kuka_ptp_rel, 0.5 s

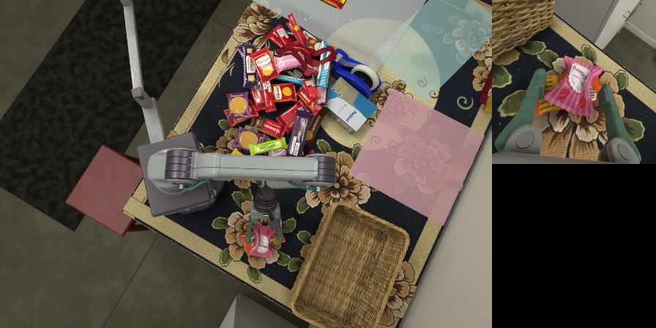R joints 19 75 134 -113 61 34, 190 -248 48, -21 -78 -59, -97 25 0, 88. Camera 159 -140 1007, 4 14 -99, 96 -27 0

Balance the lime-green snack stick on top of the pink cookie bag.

PTP_REL {A1 -0.37, A2 -1.93, A3 1.23, A4 0.81, A5 -0.21, A6 -0.75}
